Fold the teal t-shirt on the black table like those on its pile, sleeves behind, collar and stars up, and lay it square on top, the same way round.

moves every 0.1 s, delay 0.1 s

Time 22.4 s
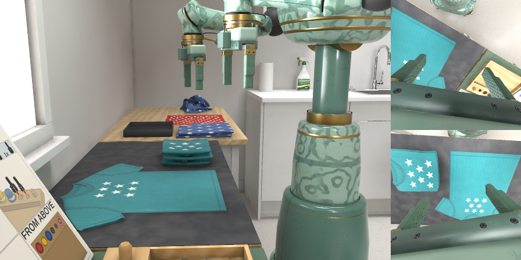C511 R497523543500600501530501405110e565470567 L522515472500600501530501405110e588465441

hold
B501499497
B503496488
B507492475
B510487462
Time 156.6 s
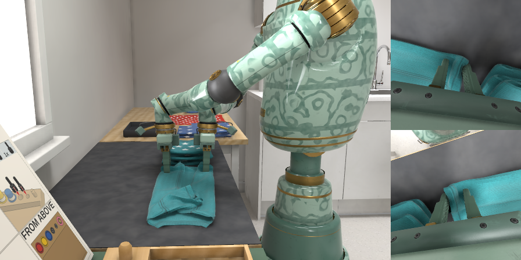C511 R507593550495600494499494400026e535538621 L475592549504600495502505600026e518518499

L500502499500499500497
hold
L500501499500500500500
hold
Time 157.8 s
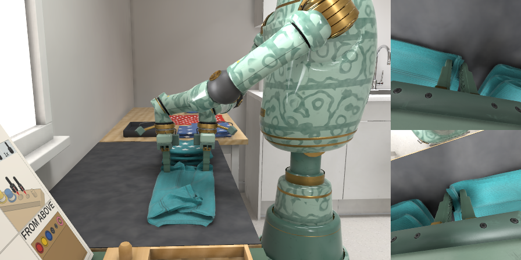C511 R507593550495600494499494400017e535538620 L474592549504600495502505600017e518518499

R500502500
R500502500501500500496 L501502499500500499496
hold
hold
hold
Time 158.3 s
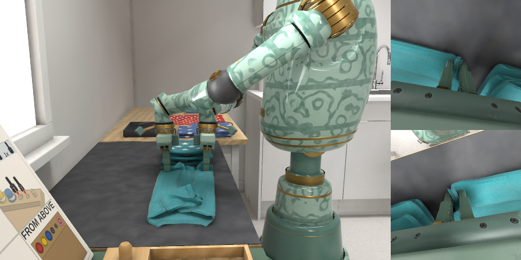C511 R507593549495600494499494400014e535538620 L474592549504600495502505600013e518518499

R500502500500500500496 L500502499500500500496
hold
R500503500500500500497
L501502498
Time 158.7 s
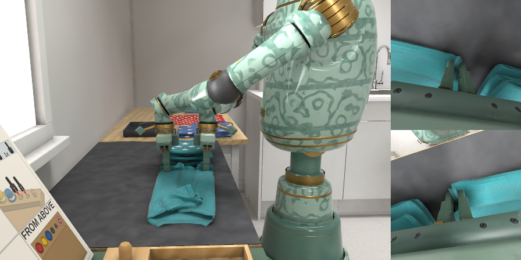C511 R507593549495600494499494400008e535538620 L474592549504600495502505600010e518518499

L501502498500499500497
hold
R500503500501500499497
hold
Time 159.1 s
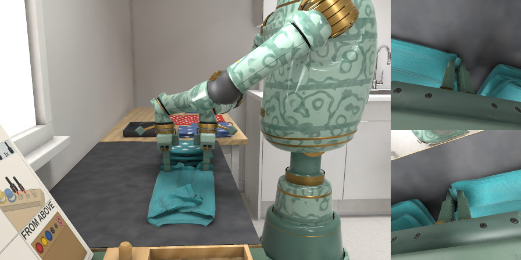C511 R507593549495600494499494400006e535538620 L474592549504600495501505600007e518519498

hold
R500503501500500500500 L500502499
hold
R500503500500500500490
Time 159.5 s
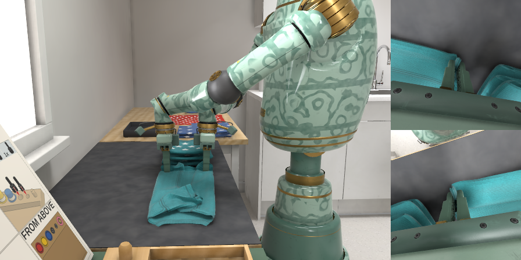C511 R507593549495600494499494400006e535538620 L474592549504600495501505600007e518519498

hold
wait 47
R500499500501500500500 L501498498
R500495500502500500500 L501494498501500499500
R500491498502500500500 L500490497502500499500
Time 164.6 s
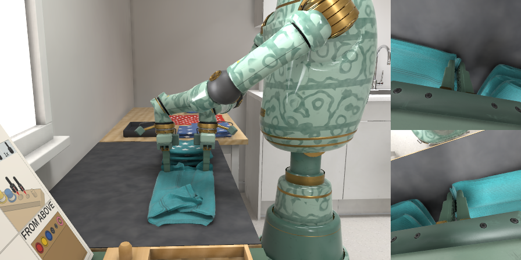C511 R507593549495600495499495400005e535538619 L475591548504600495501505600007e518519497

R500487496502500500500 L500487496502500500500
R500483495503500500500 L500484496502500500500
R500481494503500500500 L500482494502500499500
R500480492503500500500 L500481493502500499500
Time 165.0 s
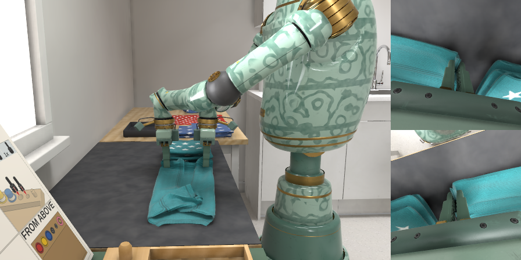C511 R506587547495600498499498400005e531537616 L474586547505600498501502600007e516518491

R501480491503500500500 L501480492503500499500
R501479490503500500500 L501479490503500499500
R501479488503500501500 L500479488502500499500
R500479487 L500479488502500499500
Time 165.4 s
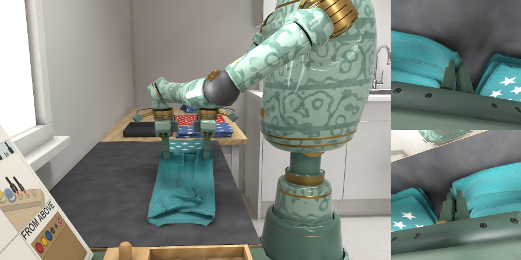C511 R507578544495600502498502400005e526534611 L475577543506600502502498600007e515517483

R500480487502500501500 L500480488502500499500
R500482488502500500500 L500483488502500499500
R500485489502499500500 L500486490
R500492494e495496491 L500491494
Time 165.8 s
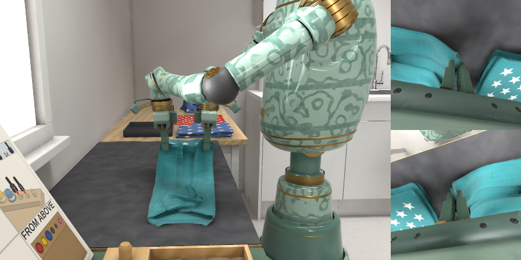C511 R506570538493600505498504400005e520529605 L474570538507600505502495600007e514515476

R500497498501500500500
hold
hold
hold
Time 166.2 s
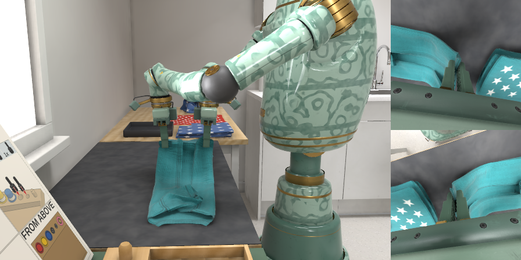C511 R506569537493600506498505400005e520529604 L474568537507600505502495600007e513515476

R501500500 B500501500
B500506500
B501515500
B502526500
L500500497 B502536500
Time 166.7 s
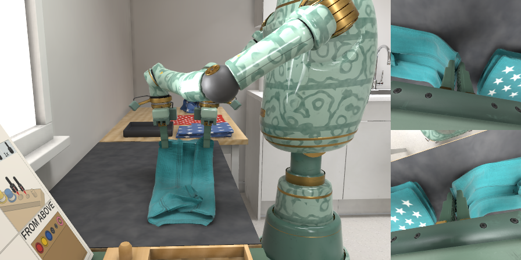C511 R506569534493600505498505400005e520529598 L474568534507600505502495600007e513515470

B502545500
B502551500
B502556500
B503558500
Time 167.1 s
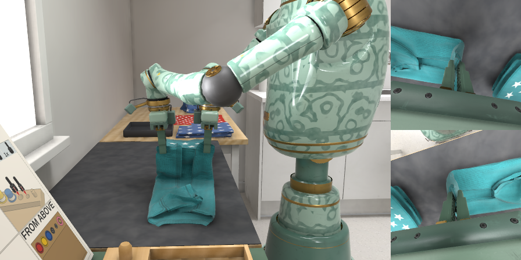C511 R506569514493600505498505400005e520529578 L474568514507600505502495600007e513515449

B503558500
B503555500
B502550500
B502543500
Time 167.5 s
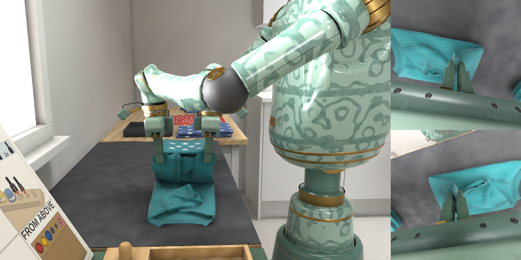C511 R506569490493600506498506400005e520529555 L474568490507600505502495600007e513515426

B501534500
B501524500
B501514501
hold
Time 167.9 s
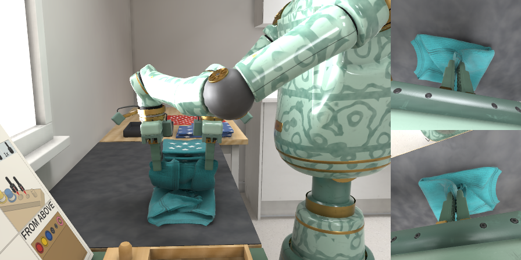C511 R506569477493600506498506400005e520529543 L474568477507600505502495600007e513515415

hold
hold
hold
hold
